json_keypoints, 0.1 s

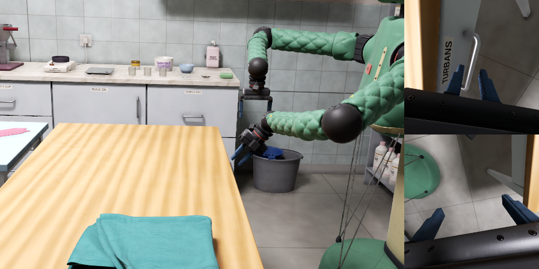R 616 -97 881, 0 0 -100, 100 1 0, 110. L 711 100 742, 62 -1 -78, -78 2 -62, 29. Base. Camera 995 1898 1375, -7 -96 -28, -100 6 4
{"right": {"points": [616.3, -97.2, 1001.2, 551.3, -97.4, 881.2, 681.3, -96.5, 881.2]}, "left": {"points": [636.9, 101.7, 836.5, 692.4, 100.8, 727.3, 730.6, 100.0, 757.6]}, "base": [0.0, 0.0, 0.000]}

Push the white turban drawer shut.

{"right": {"points": [616.3, -97.5, 1001.1, 551.3, -97.7, 881.1, 681.3, -96.8, 881.1]}, "left": {"points": [633.6, 103.0, 853.4, 681.4, 102.1, 740.7, 721.6, 101.8, 768.3]}}
